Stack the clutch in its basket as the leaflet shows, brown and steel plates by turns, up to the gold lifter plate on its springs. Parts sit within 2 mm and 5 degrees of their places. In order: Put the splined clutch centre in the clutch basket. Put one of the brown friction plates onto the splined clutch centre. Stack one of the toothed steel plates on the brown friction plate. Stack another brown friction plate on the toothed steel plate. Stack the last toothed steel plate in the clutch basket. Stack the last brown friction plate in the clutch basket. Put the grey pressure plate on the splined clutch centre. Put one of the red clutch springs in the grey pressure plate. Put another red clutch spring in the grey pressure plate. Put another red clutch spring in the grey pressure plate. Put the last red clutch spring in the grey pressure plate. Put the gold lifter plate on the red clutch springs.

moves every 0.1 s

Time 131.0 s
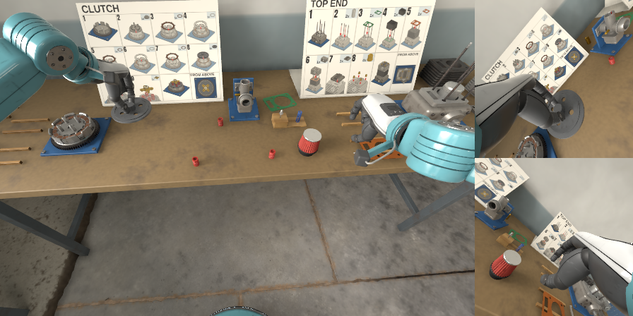C553 R568588342503590544501456590022t515521625i516572625m507543574e629547262 L428588361499600500493500400007t516469624i515438625m507455563e390556277

L446506507500496501500
L447510507500496501500
L447513506500496500500
L447515506500496500500
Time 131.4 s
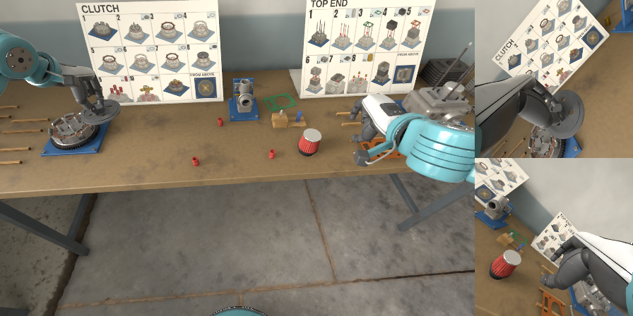C553 R568588342503590544501456590022t515521625i516572625m507543574e629547262 L408592363499600500498500400007t516469624i515438625m507455563e385556271

L447516506500496501500
L450516506500496501500
L453515506501496500500e499498500
L461512505501497500500
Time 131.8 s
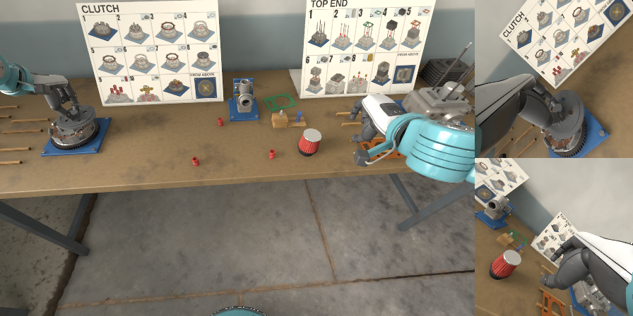C553 R568589342503590544501456590022t515521625i516572625m507543574e629547262 L385600366499600500504500400007t516469624i515438625m507455563e383556270

L472508504501498501500
L485505502
L492502501500499501500
hold
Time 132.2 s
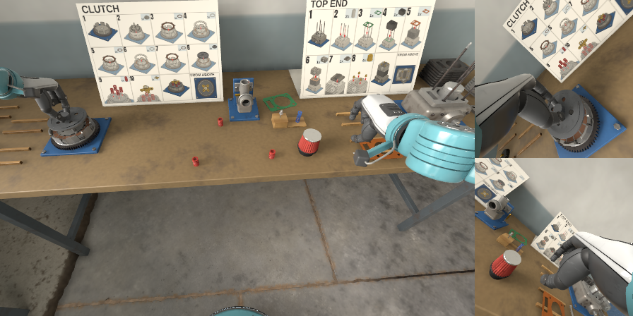C553 R568589342503590544501456590022t515521625i516572625m507543574e629547262 L378602367498600500506500400007t516469624i515438625m507455563e384556271

L499500501
hold
hold
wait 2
L499500499500500499500
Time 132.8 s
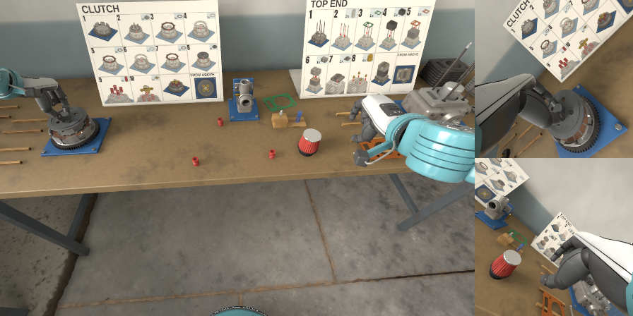C553 R568589342503590544501456590022t515521625i516572625m507543574e629547262 L378602367498600500506500400007t516469624i515438625m507455563e384556271

L497501499501500499500
L495502499501501499500
L495503500
L497503500501501500500t500485496
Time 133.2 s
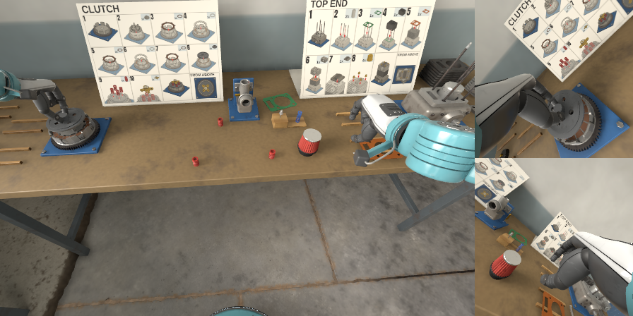C553 R568589342503590544501456590022t515521625i516572625m507543574e629547262 L377603367499600501505501400007t516469624i515438625m507455563e384556271

L498504500
L499505500
L500506500
L500506500
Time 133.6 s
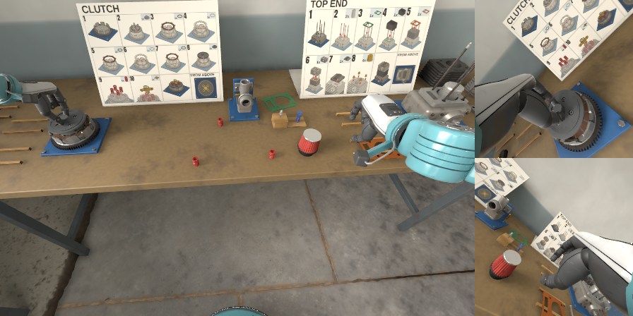C553 R568589342503590544501456590022t515521625i516572625m507543574e629547262 L376605367499600502504502400007t515469624i515438625m507455563e384557270

L500505500
L500505500
L500505500
L500505500
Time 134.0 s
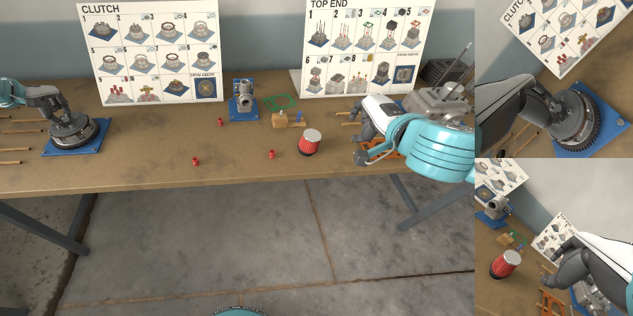C553 R568589342503590544501456590022t515521625i516572625m507543574e629547262 L376607367499600502504502400007t515469624i515438625m507455563e385558270

L500505500
L500505499
L500505499
L500504500
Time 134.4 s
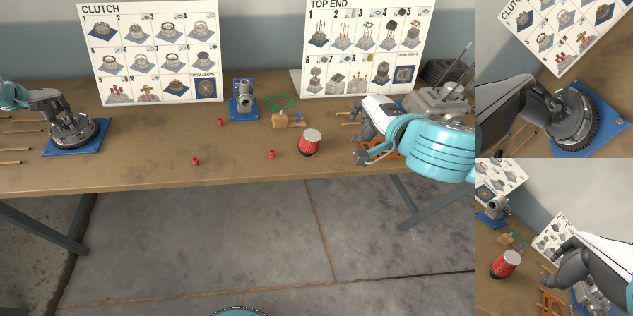C553 R568589342503590544501456590022t515521625i516572625m507543574e629547262 L376609367499600502504502400007t515469624i515438625m507455563e385559270

L500503500
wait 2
Lt501492498i501508498
L500502500t499500500i500501500
L500501500t500501500i500499500
L500500500t500502500i500498500
L500499500t500502500i500498500
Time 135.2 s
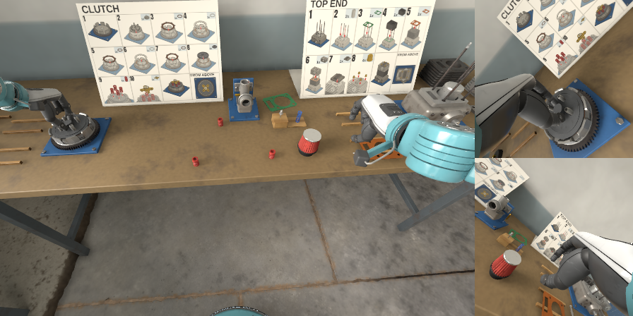C553 R568589342503590544501456590022t515521625i516572625m507543574e629547262 L376609367499600502504502400011t515471624i515436626m507455563e385559270

L500497500t500503500i500497500
L501490500500500499500t500508500i500493500m500501504
L505484500500499499500
L519480501501496497500t501505500i500495500m500500506
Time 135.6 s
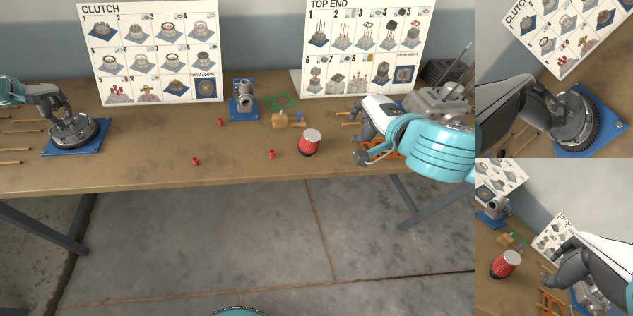C553 R568589342503590544501456590022t515521625i516572625m507543574e629547262 L377605367500600502505502400019t514477625i515430626m507456565e384558270

L534480503501493494500m500500506
L545481504501492493500m500500506
L551481504501491492500m500501505e503498505
L553481504501490492500e505498507
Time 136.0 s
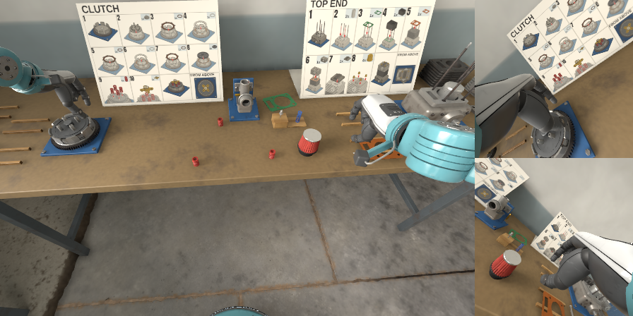C553 R568589342503590544501456590022t515521625i516572625m507543574e629547262 L397596368510599505518503402021t515479624i515428626m507457573e384557270

L552482504501490491500e508499509
L553486504502490491500
L554490504502490491500
L555495503502490491500
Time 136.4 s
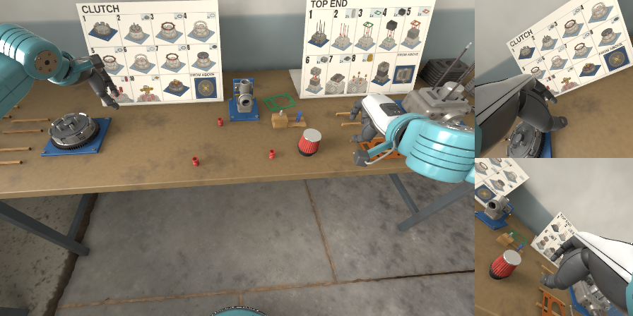C553 R568589342503590544501456590022t515521625i516572625m507543574e629547262 L420590370522597510533502406021t515479624i515428626m507457574e389558275

L555499504502490492500
L555505504503490492500
L554510503503490492500
L553515503503490492500
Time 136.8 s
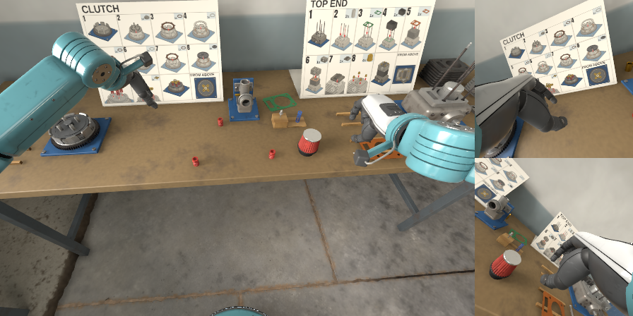C553 R568589342503590544501456590022t515521625i516572625m507543574e629547262 L444593372531594518547501411021t515479624i515428626m507457574e399564281

L552518503504491492500e529516511
L552522503504491493500e531517509
L551522503504491493500e535517508
L549522503504491493500e537517506
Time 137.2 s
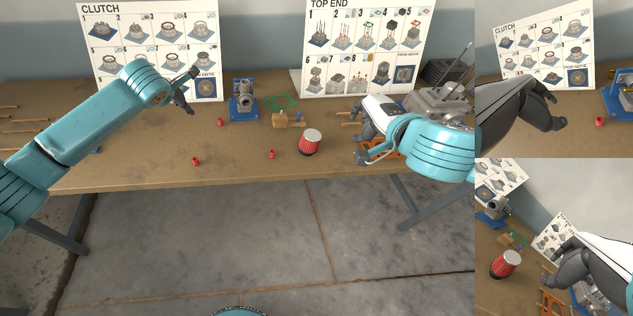C553 R568588342504590544501456590022t515521625i516572625m507543574e629547262 L466601374537589527558500419021t515479624i515428626m507457574e413571285

L545520502504492494500e536515504
L533516501503494495500e528511502
L521510501502496497500e518506501
L511506501501497499500
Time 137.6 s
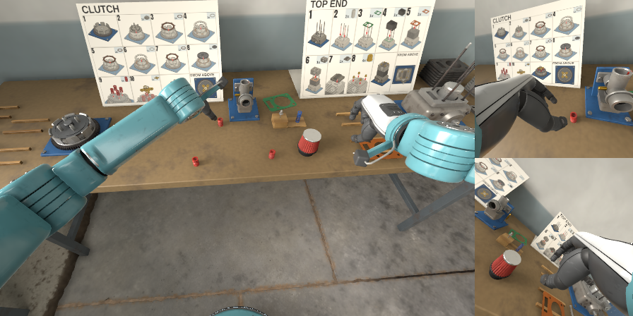C553 R568589342503590544501456590022t515521625i516572625m507543574e629547262 L479607375540585533564500424021t515479624i515428626m507457574e425576287

L506503500
hold
L500500500
hold
hold
L500500500
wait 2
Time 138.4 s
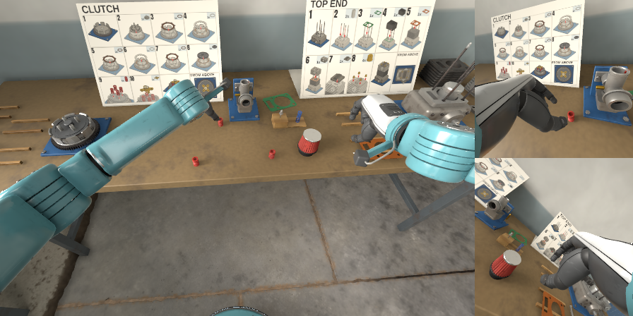C553 R568589342503590544501456590022t515521625i516572625m507543574e629547262 L479608375540585534565500424021t515479624i515428626m507457574e426576287

L505510504500500499500
L509519508
L511523509
L510520508
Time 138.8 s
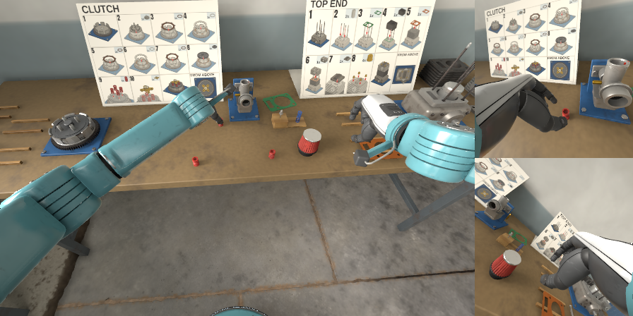C553 R568589342503590544501456590022t515521625i516572625m507543574e629547262 L482614378540585534565499424021t515479624i515428626m507457574e431577287

L508516506
L506511504
L503506502
hold
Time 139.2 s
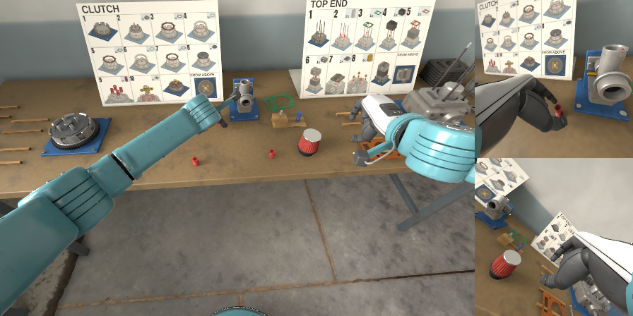C553 R568589342503590544501456590022t515521625i516572625m507543574e629547262 L485619380540585534565499424021t515479624i515428626m507457574e435578287

hold
hold
Lt500494500i500506500
hold
Li500506500
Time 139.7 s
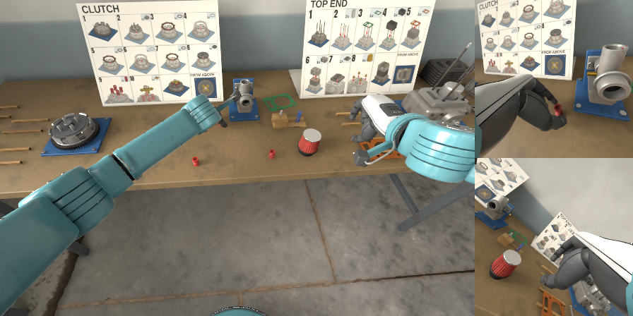C553 R568589342503590544501456590022t515521625i516572625m507543574e629547262 L485619380541585534565499424018t515477625i515430626m507457574e435578287

Lt500495500i500506500
Lt500496500i500506500
Lt500496500i501507500
Lt500496500i501507500
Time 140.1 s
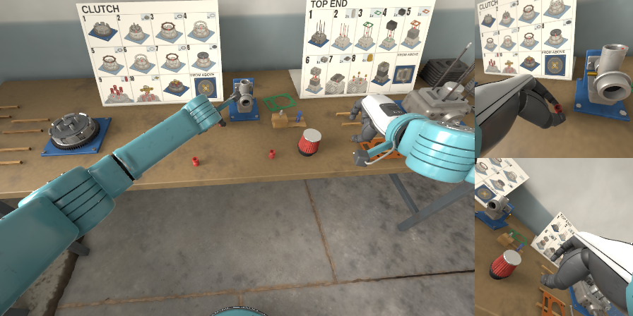C553 R568589342503590544501456590022t515521625i516572625m507543574e629547262 L485619380541585534565499424007t516470625i515438626m507457574e435578287

Lt500495500i501506500
Lt500498499i500503499
Lt500495498i501506497m500499499
Lt500491497i501510496m500500497
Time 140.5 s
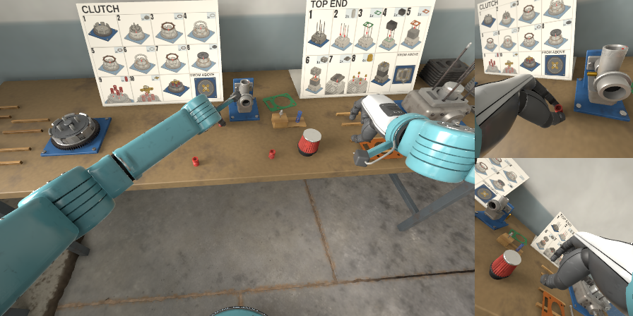C553 R568589342503590544501456590022t515521625i516572625m507543574e629547262 L485619380541585534565499424005t515469624i516441626m507457574e435578287

Lt501489497i502511496
Li501510497m500500497
Lm500500497
Lm500500497
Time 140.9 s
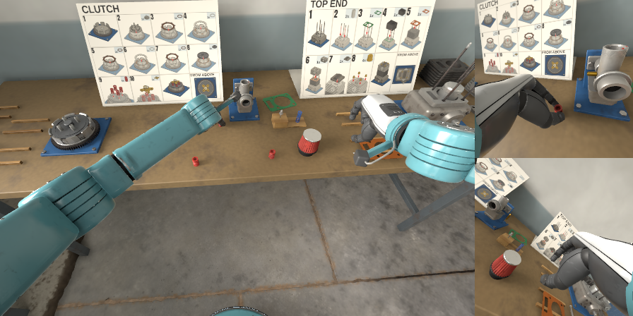C553 R568589342503590544501456590022t515521625i516572625m507543574e629547262 L485619380540585534565499424004t515469624i516442625m507456570e435578287

Lm500500497
hold
L500495500m500500497
L500486501
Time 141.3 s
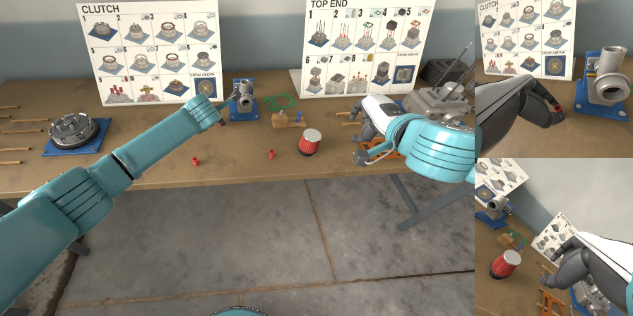C553 R568589342503590544501456590022t515521625i516572625m507543574e629547262 L485618379541585534565499424004t515469624i516442625m507456567e435578287

L495476500m500500497
L488470498e483491504
L476470496e473491502
L463473495500499500500m500499498e465494497
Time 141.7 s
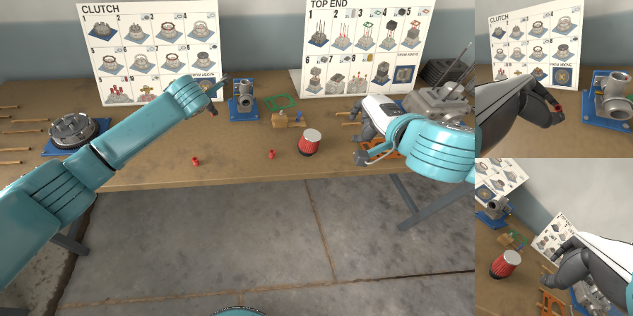C553 R568589342503590544501456590022t515521625i516572625m507543574e629547262 L478606378540585534565500424004t515469624i516442625m507456564e428574288

L454475494500498500500e461496493
L452477493500498500500e461495491
L452477493500498500500e463493489
L451477493e464491488
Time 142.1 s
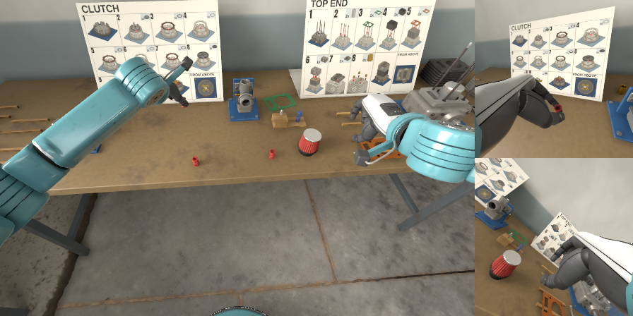C553 R568588342503590544501456590022t515521625i516572625m507543574e629547262 L458595375539585536568500426005t515469624i516442625m507455563e412572284

L451479492499498500500e465490487
L450482492e467490485
L449485493500498500500e468491483
L448489493500498500500e470492481
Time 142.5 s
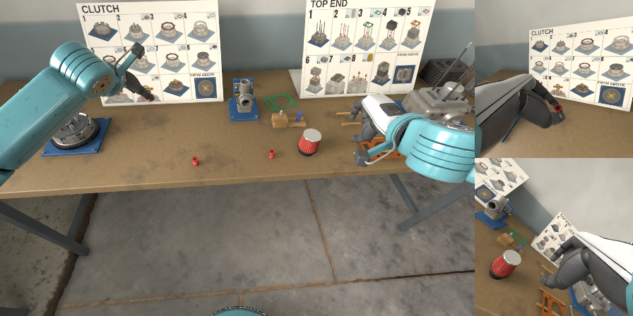C553 R568589342503590544501456590022t515521625i516572625m507543574e629547262 L436588372538585537570500428005t515469624i516442625m507455563e398568278

L447493492500498500500e471492479
L446497492500498500500
L447502492500498500500
L447506492500498500500
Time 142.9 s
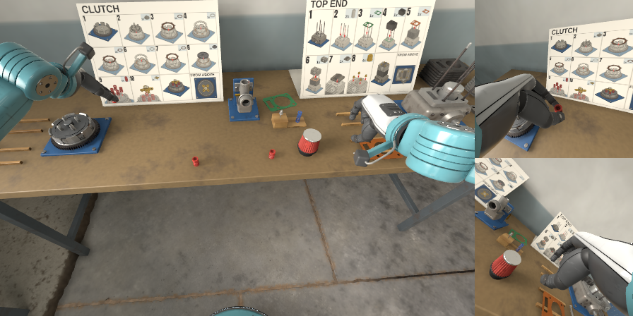C553 R568589342503590544501456590022t515521625i516572625m507543574e629547262 L414588369537585538572500430005t515469624i516442625m507455563e387566269

L448509493500498500500
L448512493500498500500
L449516492500497500500e484494480
L449517492
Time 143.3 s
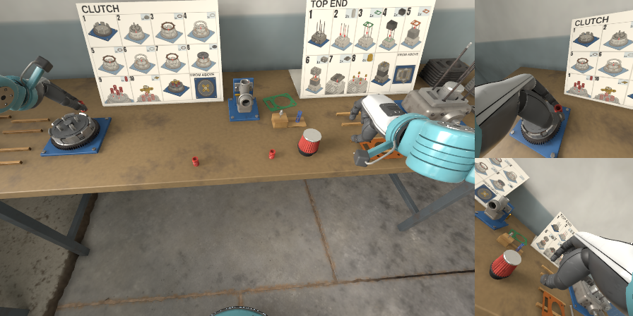C553 R568589342503590544501456590022t515521625i516572625m507543574e629547262 L392593365536585539574500433005t515469624i516442625m507455563e379563259

L451516493500498500500
L454515493500498500500t503489497
L462513494
L474508496500499500500
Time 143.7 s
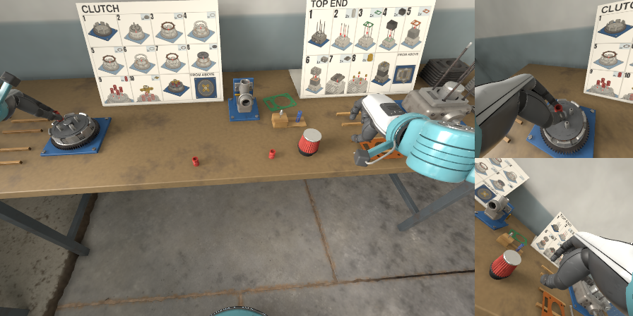C553 R568588342503590544501456590022t515521625i516572625m507543574e629547262 L374599363536585540575499434005t516468624i516442625m507455563e376562254

L485504498
L492502499500499501500
hold
L499501500
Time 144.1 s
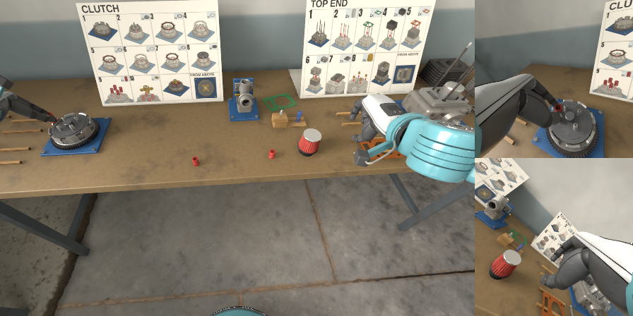C553 R568588342503590544501456590022t515521625i516572625m507543574e629547262 L371600362535585540576500435004t516468624i516442625m507455563e376562253

hold
hold
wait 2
L501501499500500499500t500490497
L501503498
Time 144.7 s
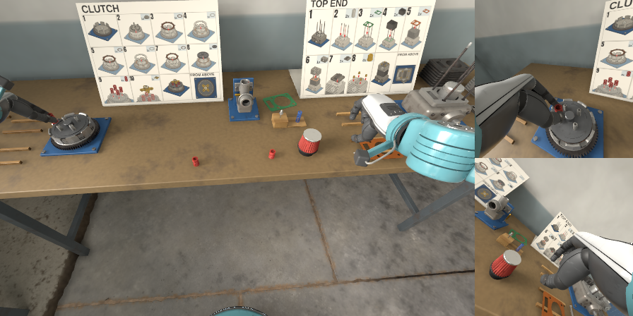C553 R568588342503590544501456590022t515521625i516572625m507543574e629547262 L371600362535585540576499435004t516468624i516442625m507455563e376562253

L501504498
L501505498500500499500
L501505498
L501506499
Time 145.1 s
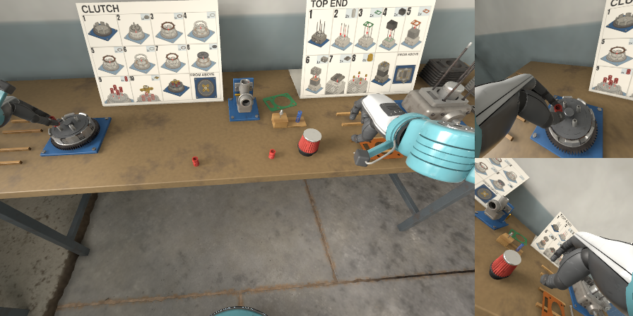C553 R568588342503590544501456590022t515521625i516572625m507543574e629547262 L372602361536584540576499435004t515468624i516442626m507455563e375563252

L500506500
L500506500
L500506500
L501506500
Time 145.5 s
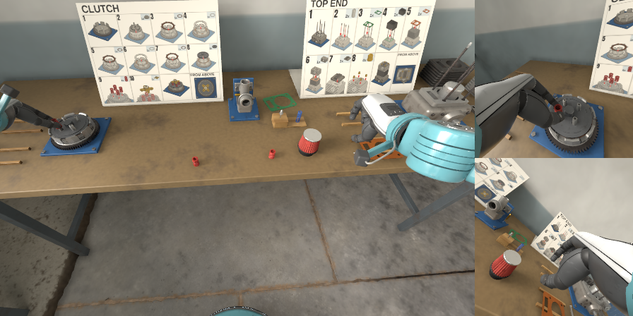C553 R568588342503590544501456590022t515521625i516572625m507543574e629547262 L372605361536584540576499435004t515468624i516442626m507455563e376564252

L501506499
L500506499
L500506500
L500506500
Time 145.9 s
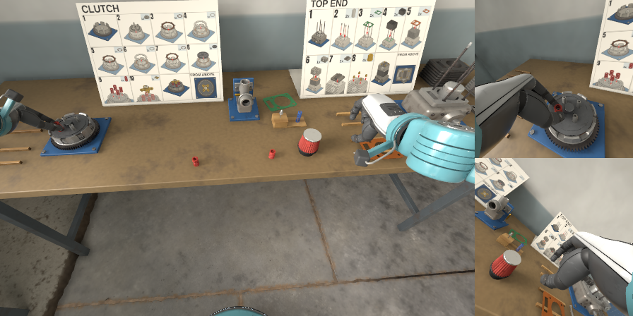C553 R568588342503590544501456590022t515521625i516572625m507543574e629547262 L372607361536584540576499435004t515468624i516442626m507455563e376565252

L500504500
hold
hold
R492498502497498503500 L500501500t501495499i501505499
R484496504494496507500 L500500500t499500500i500500501
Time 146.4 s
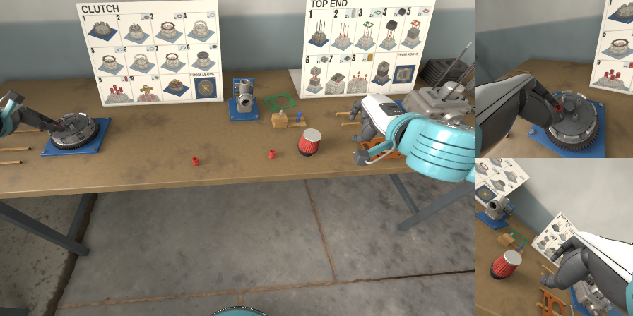C553 R566588342502590543501457591022t515521625i516572625m507543574e629547262 L372608361536584540576499435004t515468624i516442626m507455563e376565253

R478494506492494510500 L500499500t500501500i500499500
R475495507490493511500 Lt500502500i500499499
R474498507489493511500 L500498500t500502500i500498499
R473502507489493511500 L500496500t500503500i499498500
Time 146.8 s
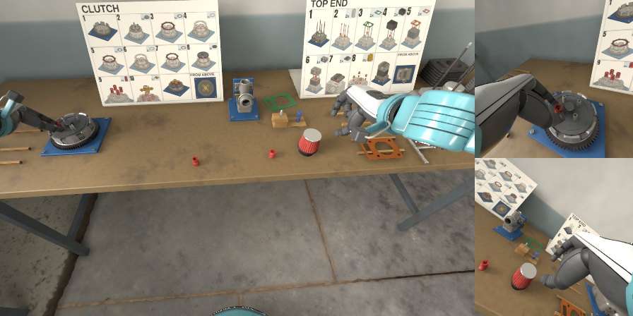C553 R556587344484594529497470595022t515521625i516572625m507543574e627547268 L372607361536584540576499435008t515470624i516440626m507455562e376565252

R473508508489493511500 L498490498t500508500i499489500m500501504
R473515508489493512500 L498485496500501501500t500509500i499488500
R473523507489493511500 L506482494500503505500t500506500i500491499m499501508
R474529507489493511500e486508517 L517482493500506509500
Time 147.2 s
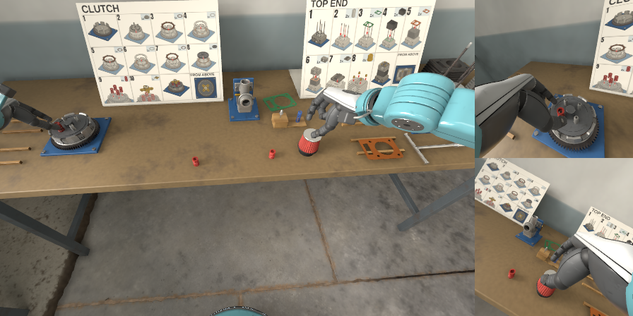C553 R544593347467594511491486599022t515521625i516572625m507543574e622550275 L372602360534585539575501433021t515478624i515428626m507457567e375562251

R475531507489493510500e485510516 L525484492500509511500m499500506
R478529507490494509500e485512515 L529487492500511513500m500500504
R483523505493496507500 L530488492500511514500
R489515503496498505500 L531489492500511514500
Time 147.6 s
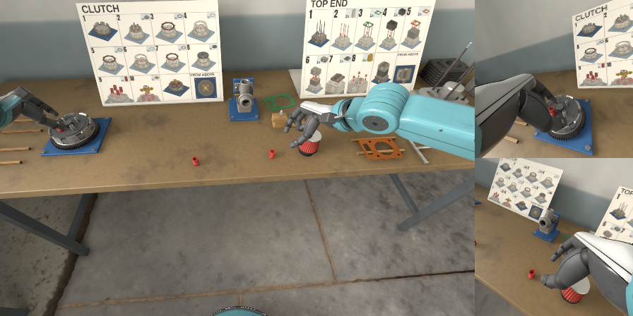C553 R534604349455589494483498599022t515521625i516572625m507543574e616555281 L383596356523591535563514424021t515479624i515428625m506457573e373560248

R494508501498498503500 L531489491501511513500e498494499
R497504500499499501500 L531491491502511513500
L531492492503511513500
L532494491503511513500
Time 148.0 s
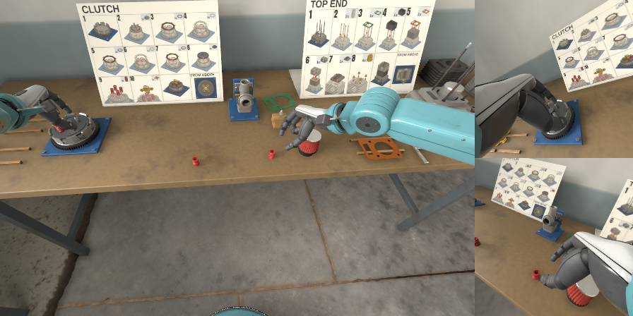C553 R532607349453588491482500598022t515521625i516572625m507543574e614556282 L396592353510593535546527416021t515479624i515428625m506457573e372559248

L531495491503510513500
L531496491504510513500
L530496491504511513500
L529497491504511512500
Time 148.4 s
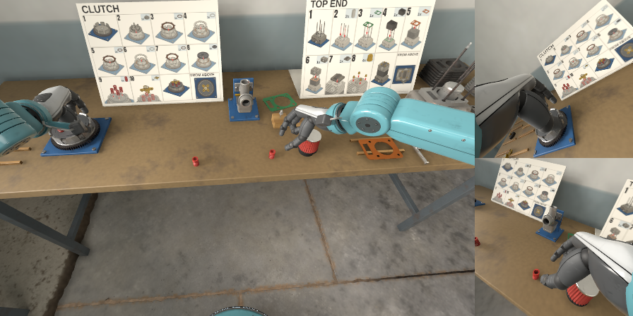C553 R532607349453588491482500598022t515521625i516572625m507543574e614556282 L408590349497592540526539412021t515479624i515428625m506457573e373561248

L524498493504509510500
L518499495503506508500
L510500497
L504500499501502501500
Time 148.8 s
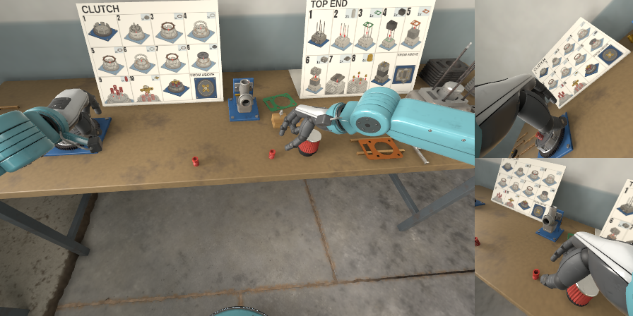C553 R532607349453588492482500598022t515521625i516572625m507543574e614556282 L416589347491589544513545412021t515479624i515428625m506457573e374563249

L500500500500501500500
hold
hold
hold
hold
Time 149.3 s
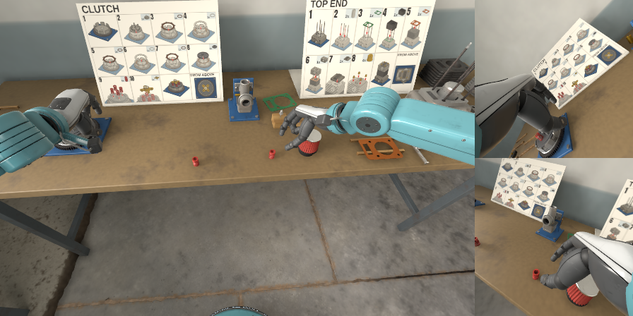C553 R532607349453588492482500598022t515521625i516572625m507543574e614556282 L416589347491589545512545412021t515479624i515428625m506457573e374563249

R494510499
R488520498
R486525497
R488522498
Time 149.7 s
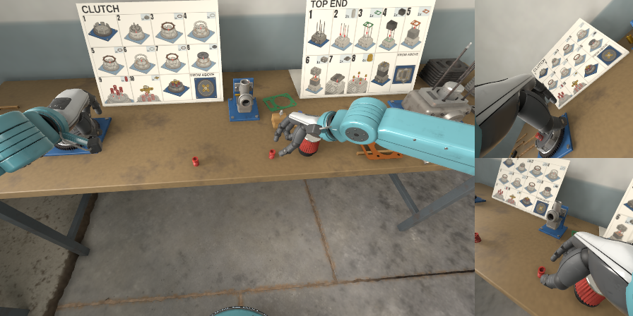C553 R528613348453588491482500598022t515521625i516572625m507543574e612560283 L416589347491589544512545412021t515479624i515428625m506457573e374563249

R490518498
R493512498
R497506499
hold
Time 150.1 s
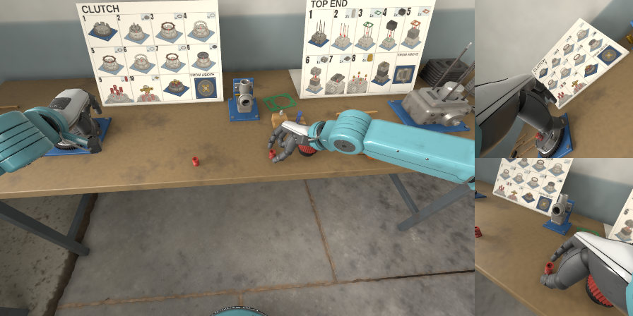C553 R525619348453588492482500598022t515521625i516572625m507543574e609564284 L416589347491589545512545412021t515479624i515428625m506457573e374563249

hold
hold
Rt500506500i500496500
hold
Ri500496500
